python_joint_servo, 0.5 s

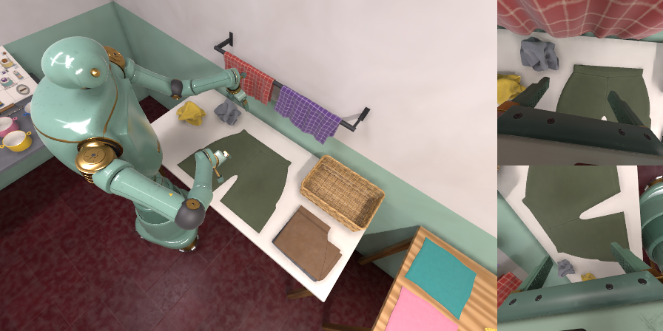R joints 84 43 -114 119 65 -52 -13, 404 -106 284, 30 36 -88, -82 -38 -43, 110. L joints 44 11 -20 78 56 -129 89, 574 243 321, 27 15 -95, 47 -88 -1, 110. Torso joints 527. Base. Camera 346 -706 1288, 16 49 -86, 97 -23 6
right.servo_j([1.468, 0.755, -1.986, 2.069, 1.138, -0.910, -0.221])
right.gripper.move(0.110)
left.servo_j([0.766, 0.185, -0.352, 1.366, 0.979, -2.251, 1.548])
left.gripper.move(0.110)
torso.move(0.527)
base.move(0.000, 0.000, 0.000)

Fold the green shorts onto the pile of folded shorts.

right.servo_j([1.377, 0.501, -1.853, 1.993, 1.373, -1.282, 0.477])
left.servo_j([0.764, 0.186, -0.354, 1.364, 0.976, -2.244, 1.545])
torso.move(0.528)
